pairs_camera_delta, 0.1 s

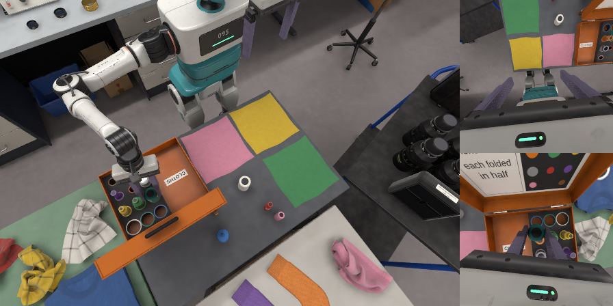R -276 144 830, 7 67 74, -95 26 -16, 44. L 104 -321 692, -5 39 92, -81 52 -26, 128. Base. Camera 1849, 5 -38 -92

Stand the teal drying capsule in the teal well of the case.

R: position x=-22 y=+40 z=-9 rotation rx=-0.5 ry=-0.1 rz=+0.1 grip=-4 | L: position x=+0 y=+0 z=+0 rotation rx=+0.1 ry=+0.0 rz=+0.0 | base forward=+0 left=+0 turn_left=+0.0
